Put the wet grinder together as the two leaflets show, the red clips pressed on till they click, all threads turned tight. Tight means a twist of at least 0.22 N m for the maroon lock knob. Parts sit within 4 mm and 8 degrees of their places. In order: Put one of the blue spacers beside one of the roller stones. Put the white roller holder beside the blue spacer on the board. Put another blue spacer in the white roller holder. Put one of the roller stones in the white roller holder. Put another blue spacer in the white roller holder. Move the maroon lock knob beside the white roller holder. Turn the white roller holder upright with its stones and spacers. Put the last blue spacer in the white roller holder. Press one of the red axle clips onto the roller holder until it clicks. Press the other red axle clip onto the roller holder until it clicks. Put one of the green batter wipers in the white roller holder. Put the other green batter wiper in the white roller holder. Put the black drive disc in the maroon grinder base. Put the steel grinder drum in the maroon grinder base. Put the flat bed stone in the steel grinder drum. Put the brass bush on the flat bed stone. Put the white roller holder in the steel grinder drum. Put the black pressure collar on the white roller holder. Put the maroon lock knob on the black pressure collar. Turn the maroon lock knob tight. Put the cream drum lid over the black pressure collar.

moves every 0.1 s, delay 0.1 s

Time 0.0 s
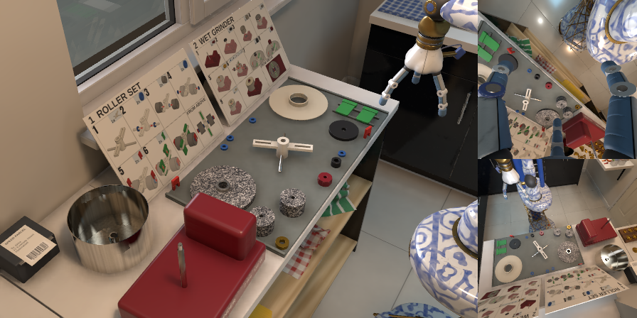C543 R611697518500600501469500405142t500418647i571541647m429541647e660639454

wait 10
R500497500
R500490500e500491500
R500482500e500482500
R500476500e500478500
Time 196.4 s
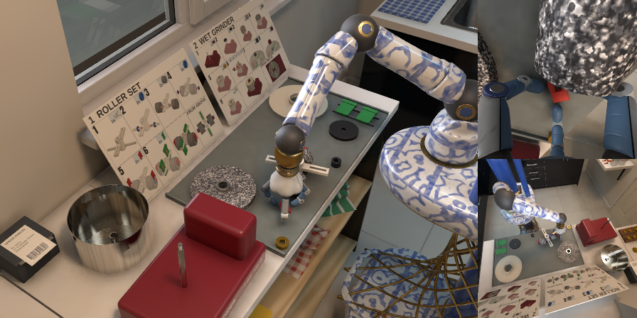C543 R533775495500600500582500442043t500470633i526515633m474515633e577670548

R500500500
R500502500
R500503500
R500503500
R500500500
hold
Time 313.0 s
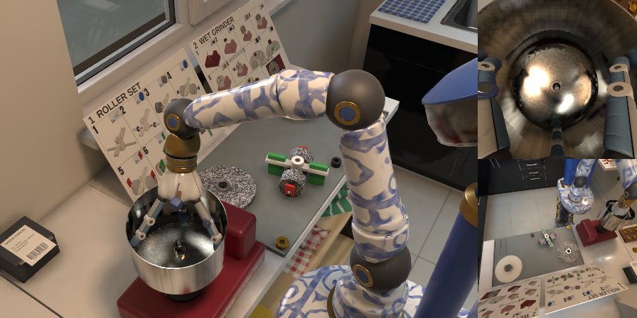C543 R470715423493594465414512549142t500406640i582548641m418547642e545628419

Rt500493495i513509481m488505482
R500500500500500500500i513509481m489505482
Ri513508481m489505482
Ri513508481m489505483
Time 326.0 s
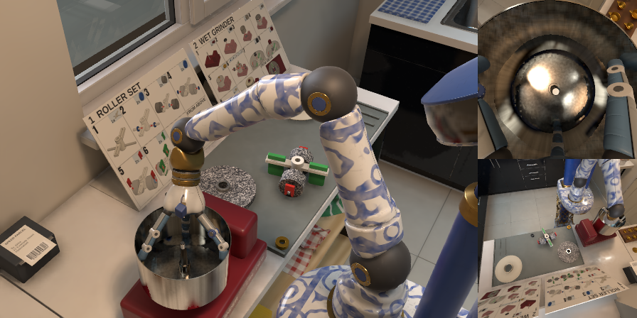C543 R470731424493585448413521545142t500398629i577545645m415550639e538635432

R500503501t500469467i527517467m482513473
R500503501t500469467i527517467m482513473
R501503501t500469467i527516467m482513473
R501503501t500469467i527516467m482513473
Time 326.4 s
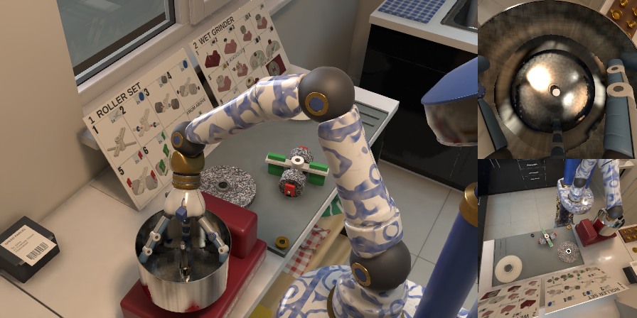C543 R470734424493585448413521545142t500398629i577545645m415550639e537635433

R501503501t500469467i527516467m482513473
R500503501t500469467i527516467m482513473
R500503501t500469467i527516467m482513473
R501503501t500469467i527516467m482513473
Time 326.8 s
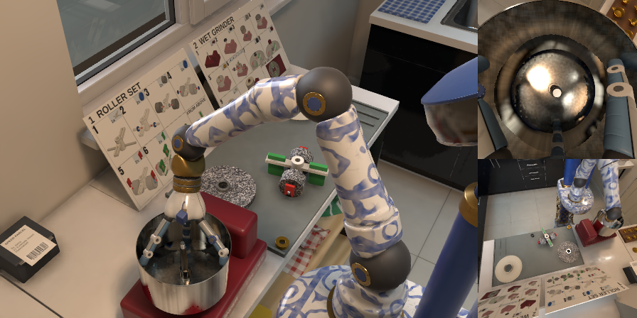C543 R470736424493585448413521545142t500398629i577545645m415549639e536636434

R501503501t500469467i527516467m482513473
R501503501t500469467i527516467m481513473
R501503500t500469468i527516468m481513473
R501503500t500469468i527516468m481513473
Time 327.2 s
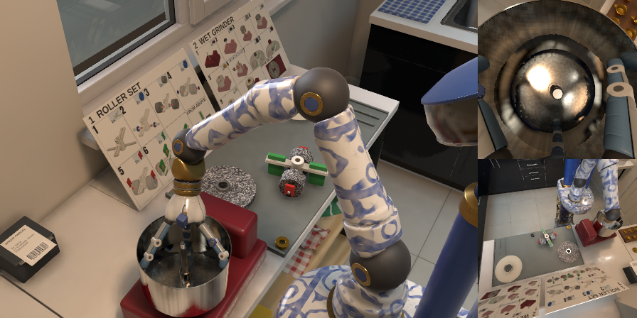C543 R470739424493585448413521545142t500398629i577545645m415549639e535637435

R501503501t500469467i528516467m481513473
R501503501t500469468i527516468m481513474
R501503501t500469468i527516468m481512474
R501504501t500469468i527516468m481512473
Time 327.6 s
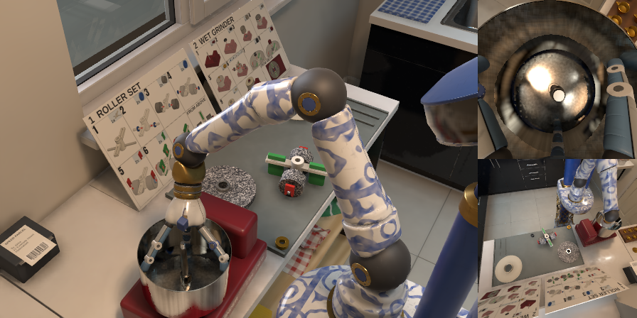C543 R470741424493585448413521545142t500398629i577545645m415550639e535638436

R501506500t500469468i527517468m481512473
R501508500t500470468i527517468m480512473
R501499499t500470468i526518468m480513473
Rt500470469i526518468m480513473
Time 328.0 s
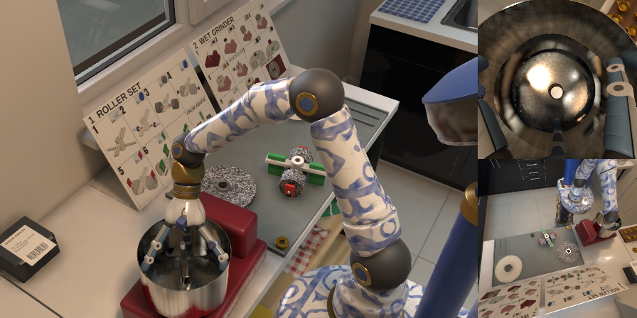C543 R470741425494584447414522546142t500397628i578543645m416549640e534639437

Ri526518468m480513473
R501499500501500501500t500470469i526518468m480513473
Ri526518468m480512473
Rt500470468i526519468m480512473
Rt500470468i526519468m480513473
Rt500480484i513511485m494504490
Rt500498503i491497500m515491505
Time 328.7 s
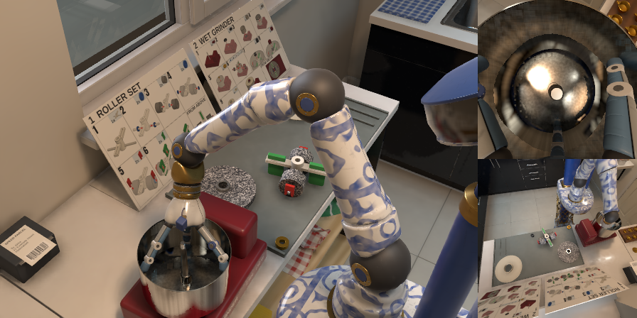C543 R470741425493585447414522545142t500397629i577544645m415549639e534638437

R502500500t500507509i491495501m518491506
Rt500508508i494495504m507499502
Rt500511508i496497503m503500500
Rt500512508i496497502
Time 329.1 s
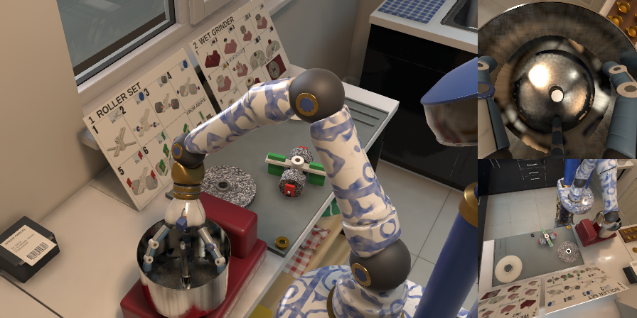C543 R470741424493584447414522545142t500404637i570541645m433539646e534638437

Rt500512507
Rt500513505
Rt500509503i487493503m511494503
Rt500519505i471483503m528484503
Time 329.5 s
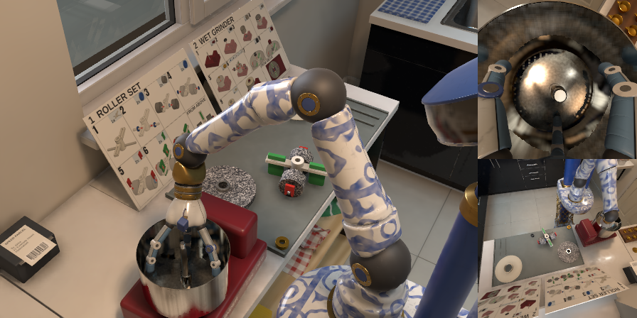C543 R470741424493585448414521546139t500418646i566538647m435537647e535638436

Rt500527506i462478501m537479501
Rt500499498i511506497m489506497
Rm476514497
hold
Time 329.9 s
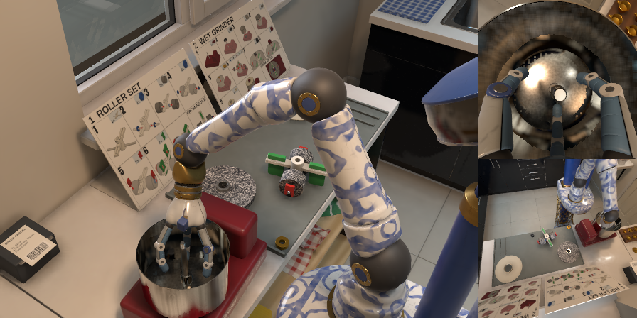C543 R470741425493585448414521546084t500439651i539523650m461523650e535638436

Rt500494498
Rt500497500i504502499
hold
Rt500501500
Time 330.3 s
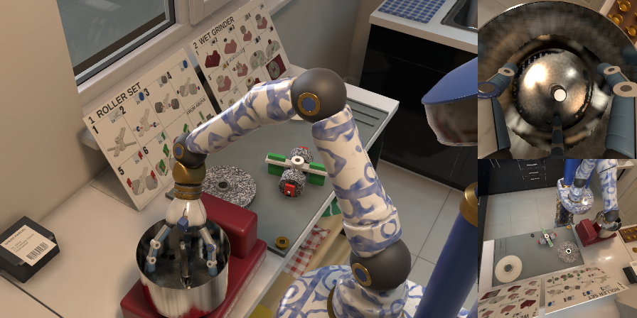C543 R470741425493585448413521546136t500423647i566538647m435538647e535638436

Rt500501500
hold
hold
R498494498
R497486495
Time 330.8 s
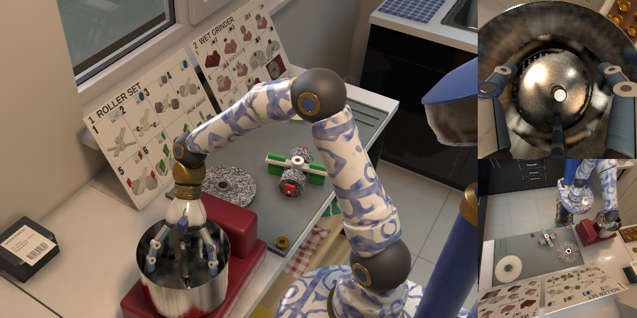C543 R470740424493585448414521546136t500424647i566538647m435538647e535638436

R497476495
R498468497499500499500
R499461499
R499457499
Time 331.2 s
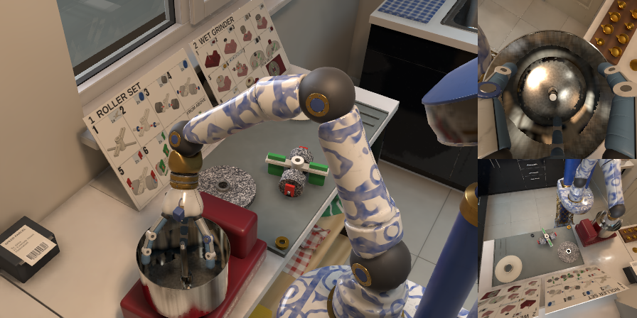C543 R469727423493585447414522546136t500424647i566538647m435538647e538634431

R500456499
R500460499
R500470500
R500480500
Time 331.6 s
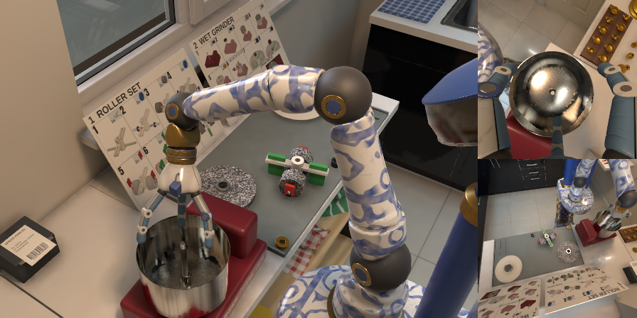C543 R469712422493585448414521546136t500424647i566538647m435538647e542631426

R500490500
hold
hold
hold
hold
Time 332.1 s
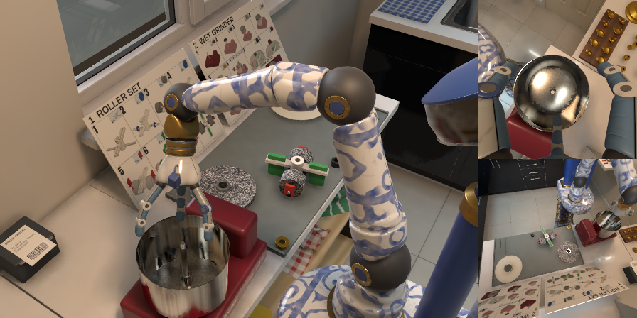C543 R469709422494585447414522546136t500424647i566538647m435538647e543630424

Rt500498500i501501500m498501500
Rt500496500i503502500m496502500
Rt500495500i504503500m495503500
Rt500496500i504502500
Ri502501500
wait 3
R502499507501500500500t500506500i495497500m505497500
R504499516503501500500t500512500i490494500m510494500
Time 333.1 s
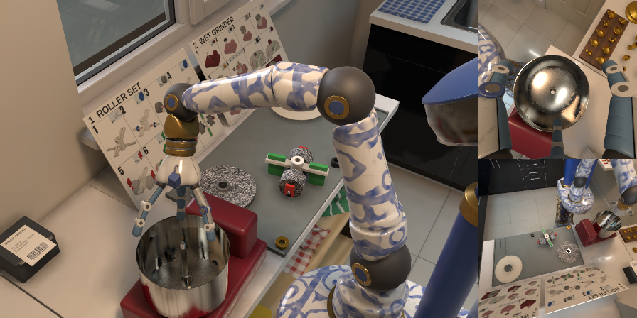C543 R469709422494585447414522546142t500418647i571541646m429541647e543630425

R507498528505503499500t500512500i489494500
R509498538507504498500t500509500i490494500m509495499
R511499545508504498500t500506500i490494500m509495499
R512501549509504497500t500505500i490494500m509495500
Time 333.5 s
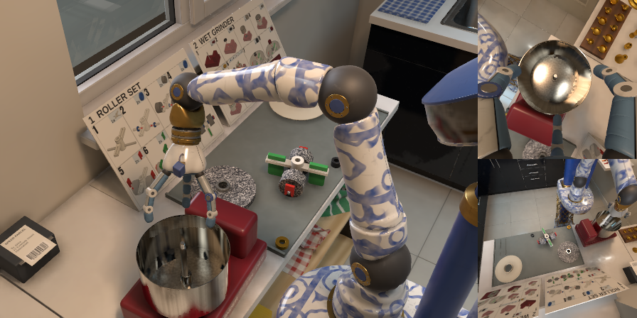C543 R472708433493588453416520550122t500431647i559534647m440535647e544630426

R512503550509505497500t500505500i490494500m510494500
R512505550509505497500t500506500i490494500m511494500
R512507550510505498500t500508500i490494500m510494500
R512510549510505498500t500508500i490494500m510494500
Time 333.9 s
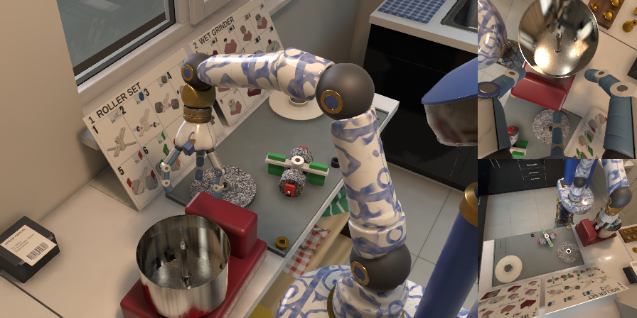C543 R478709458494594466421516559096t500439647i546526647m454527647e544632432

R512514548509505497500t500509500i490494500m510494500
R512518547509504497500t500508500i490494500m510494500
R510523545509504498500t500509500i496498500m509495500
R510527542509504498500t500510500i495498500m504497500
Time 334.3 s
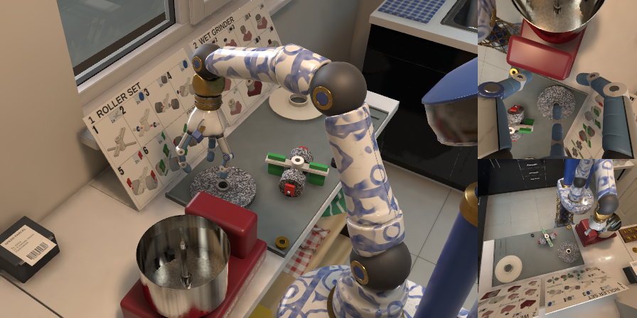C543 R483716479495598479425511566071t500450647i534520647m465520647e542636438

R509532539508504498500t500512500i497498500m504498500
R508537535507503498500t500501500i498499500
R508541533507503498500t500507498i488493497m512493497
R507542531506503499500t500503500i499499500m501500500
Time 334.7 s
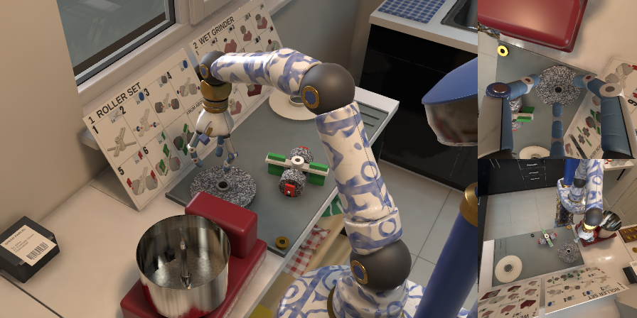C543 R486728494497599488429506570059t500460647i531518647m469518647e539641444

R507543530506503499500t500507499i494497499m505497499
R507543528506503499500t500503500i505503501m495503501e494519520
R506540523506502499500e495518517
R504535516504502499500i504502501
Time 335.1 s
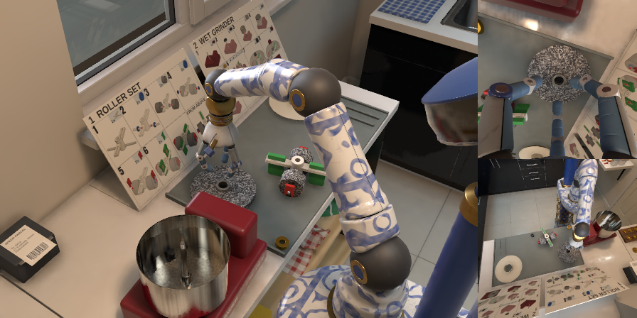C543 R489746507499600496432502573048t500465646i526515646m474515646e536649453

R501526508
R500518503
R500510500501500501500
R500505499
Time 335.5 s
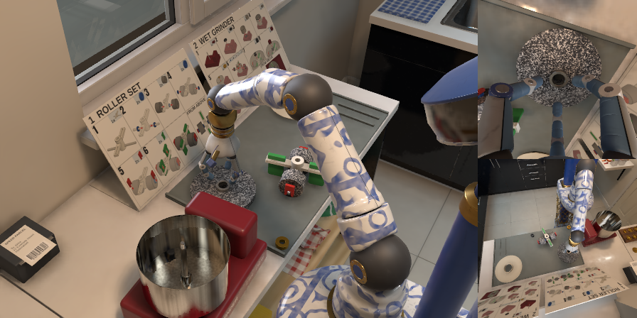C543 R491758512500600499434501575054t500465646i530518647m470517646e534655458

hold
hold
hold
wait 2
R499505501
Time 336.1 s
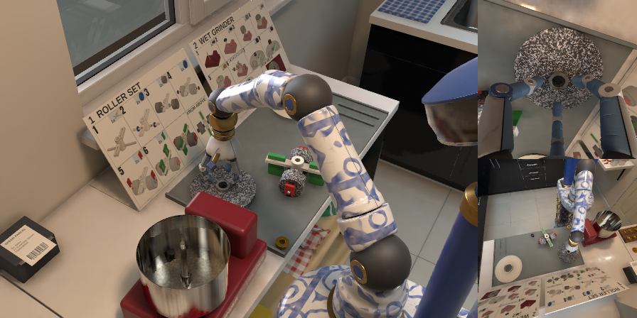C543 R490759512499600500434500575054t500465646i530518647m470517646e534655458

R499510501
R499515501
R499517500
R499514500
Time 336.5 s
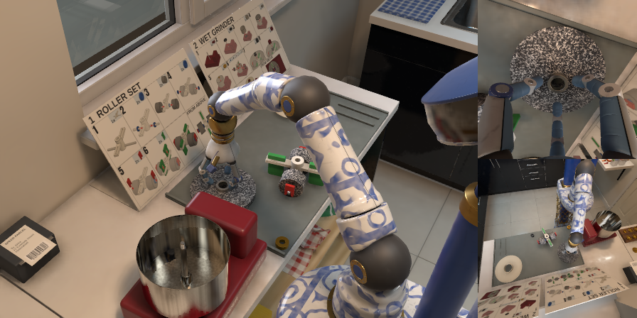C543 R490763512500600500434500575054t500465646i530518647m470517646e533657459

R500509500
R500505500
R500503500
hold
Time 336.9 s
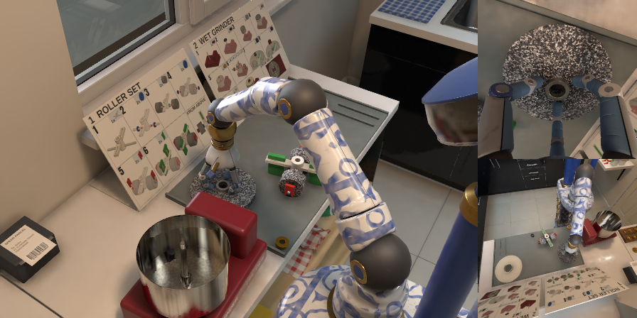C543 R490768512500600500434500575054t500465646i530518647m470517646e532660460

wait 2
Rt500504501i495497500m504497501
Rt500510501i490494500m509495501
Rt500511500i489494500m510494500
Rt500506499i495497499m506497499
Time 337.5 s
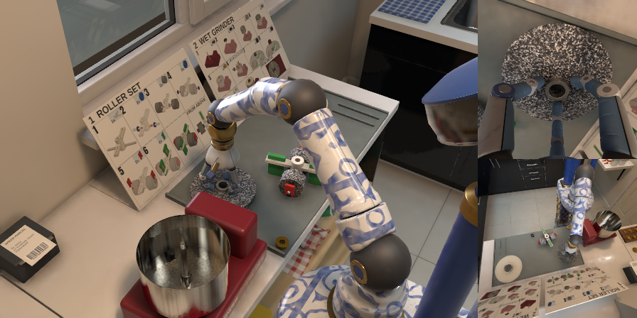C543 R490768512499600500434500575042t500472647i525514647m474515647e532660460

Rt500509497i489494495m512493495
Rt500518492i478487487m522487488
Rt500522490i473484484m526485485
Rt500521490
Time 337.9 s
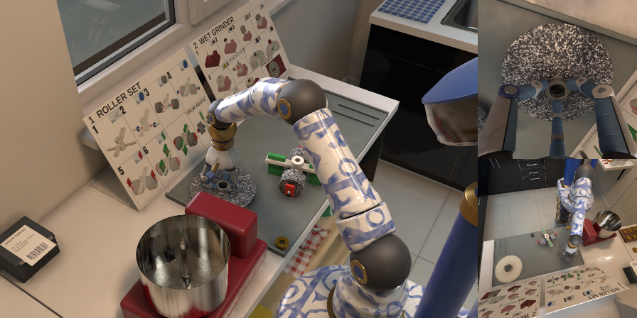C543 R490768512500600500434500575033t500475646i521512646m479512646e532660460

Rt500521490i474484484m526485485
Rt500522489i473484483m526485484
Rm527485484
Ri472483482m527484483
Rt500523488m528484482
Ri471482481m528483482
R500496500t500524487m529483481
R500491500i470481480
R500482500t500526486i468480478m531482479
R500472500i468480477m532481478
R500466500
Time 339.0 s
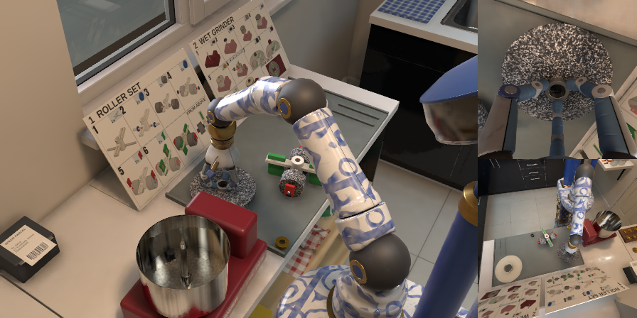C543 R490764512500600500434500575032t500476646i521512646m479512646e533657459

R500459500
R500453500
R500448499
R500447497500499500500
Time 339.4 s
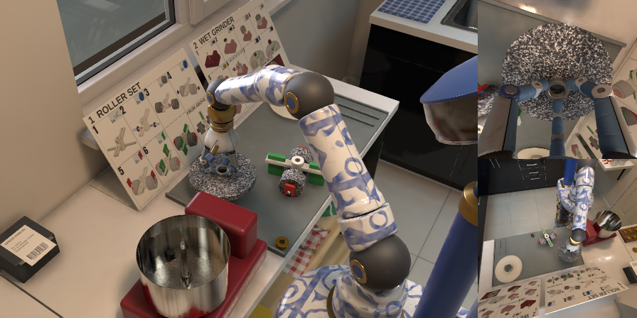C543 R490750512499600500434500575032t500476646i521512646m479512646e535652455

R499447492
R496450482500498499500
R494456471500497499500
R492466462500496500500
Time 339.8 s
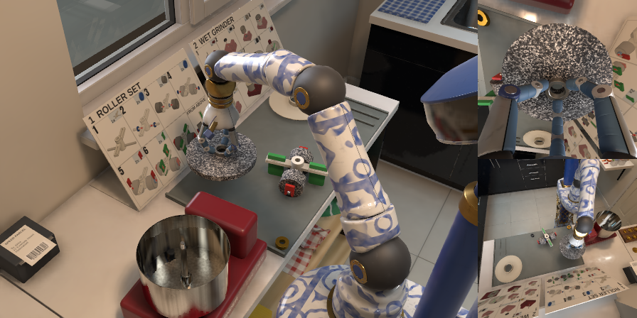C543 R489728507500600500432500573032t500476646i521512646m479512646e538642445

R491475456500495500500
R491481452500495500500
R490483451499494500500
R490483451499494500500
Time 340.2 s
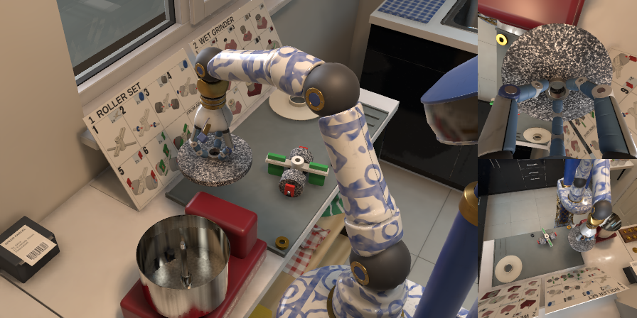C543 R485719488500600501427499568032t500476646i521512646m479512646e542633432

R490483452499495500500
R490483451500495500500
R491483451500495500500
R490483451499494500500
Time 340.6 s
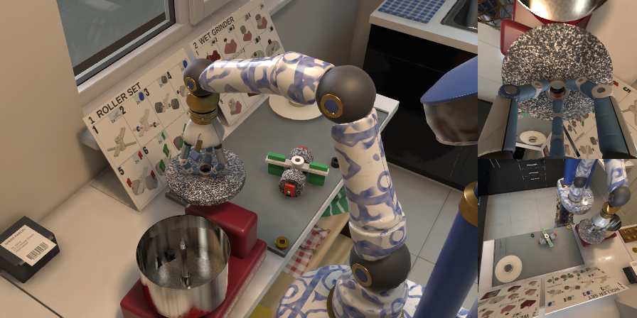C543 R481713467500600501422499562032t500476646i521512646m479512646e545628421

R490483451499494499500
R490482451499495499500
R491482451499495500500
R490482451499494500500
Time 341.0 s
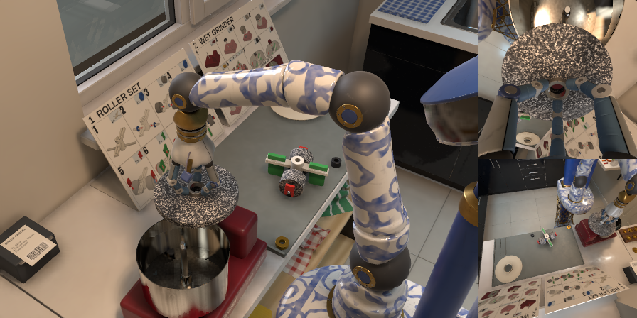C543 R476708446500600501417500555032t500476646i521512646m480512646e548626413

R490483452500494500500m530481479
R491492457500495500500
R494506465499496500500
R497520478
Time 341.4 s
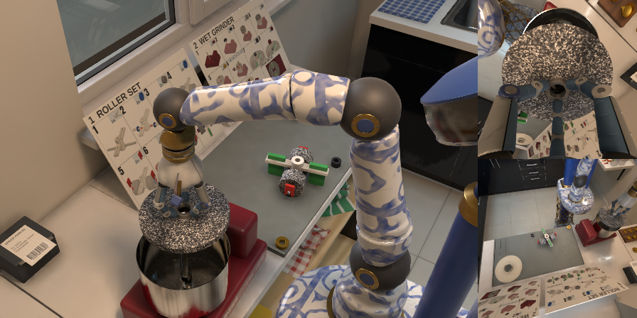C543 R472704429500600501413500549032t500476646i521512646m479512646e549625409

R498529491
R500528499
R501520501
R502511500
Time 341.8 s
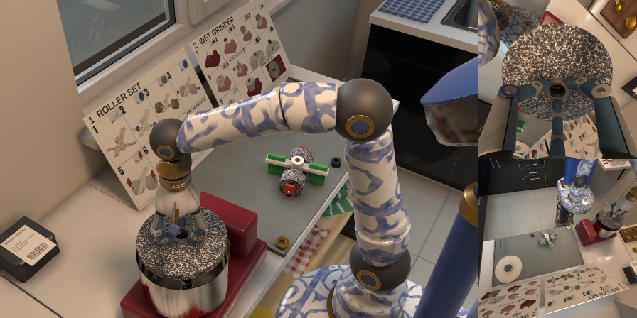C543 R471717423501600500412501548032t500476646i521512646m479512646e545626410

R501504500
R500500500
hold
R501496500
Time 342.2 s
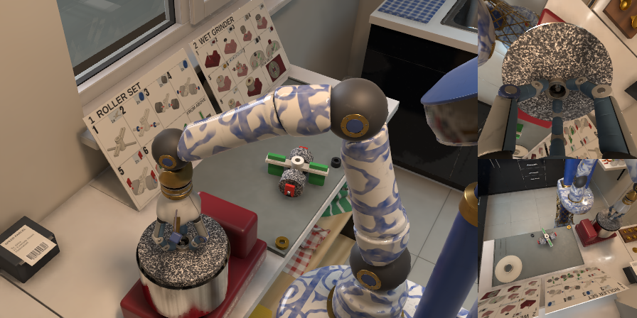C543 R471720423500600500412500548032t500476646i521512646m479512646e545626411

hold
hold
hold
R500500500
R500506501499500500500
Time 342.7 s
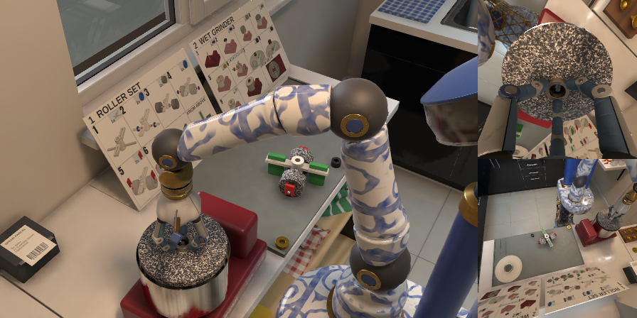C543 R471720423500600500412500548032t500476646i521512646m479512646e545626411

R501513501
R501518500
R501521499i468479477
R501522499e490505510
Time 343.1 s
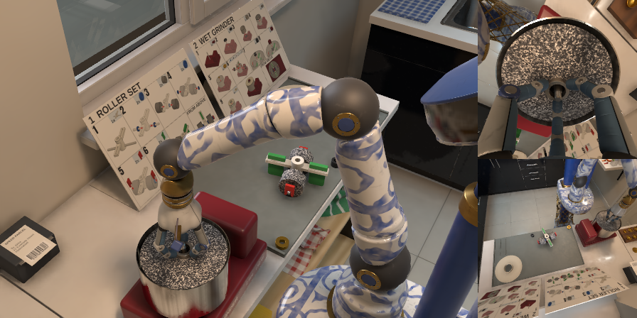C543 R471728423500600499412501547032t500476646i521512646m479512646e542627412

R501522500e490505510
R501520501
R501515500
R501510499
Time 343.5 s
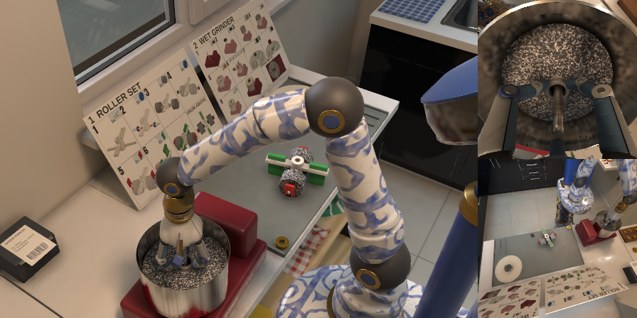C543 R471739423501600499412501548032t500476646i521511646m479512646e537629416

R501506499
R500504500
R500503500
R501504501
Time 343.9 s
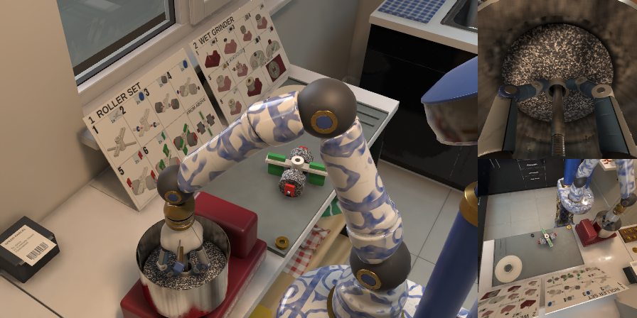C543 R471743423500600499412500547032t500476646i521511646m480512645e535631418

hold
Rt501527485m529481481
hold
Rt501528485m528482482
hold
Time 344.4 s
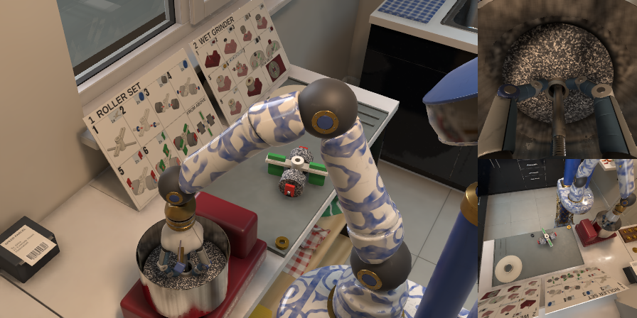C543 R471743423500600500412500548032t500475646i522510646m480511645e535631417

R500501500
R500499500499500498500
R500498500
hold
hold
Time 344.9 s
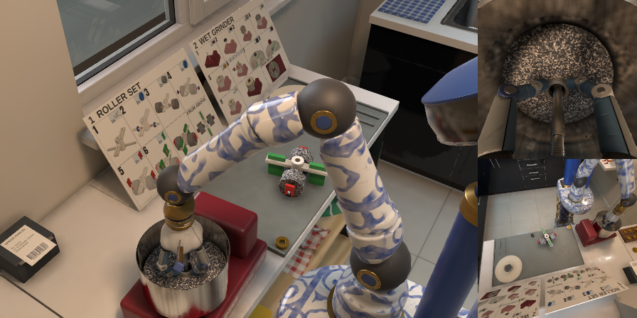C543 R471743423501600499412501548032t500475646i522510646m480512645e535631418

hold
Rt501528484i467481476m527481482
R500497500
R500497501
R501497501
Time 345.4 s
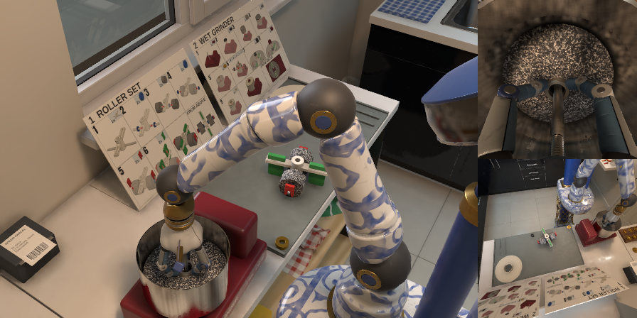C543 R471743423501600499412501548032t500475646i521511646m479511645e534631418

R502496500
hold
R501495499
R499494499
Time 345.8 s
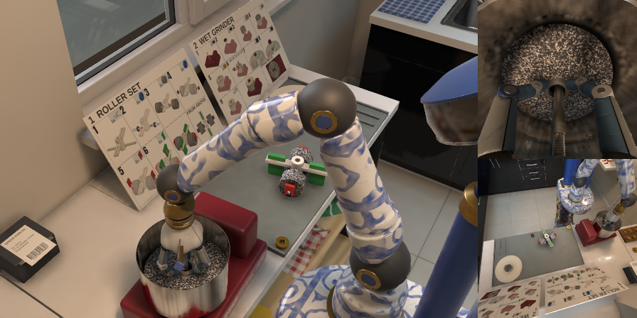C543 R472742423501600499412502548032t500476645i520512646m479511646e535631418

hold
R499496499
R500498499
hold
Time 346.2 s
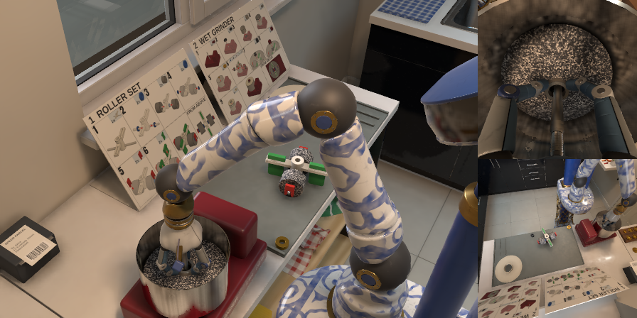C543 R471742423501600499412502548032t500476645i520512646m478511646e535631418

R501498500t501527485m530482480
R501499500
hold
R501499500
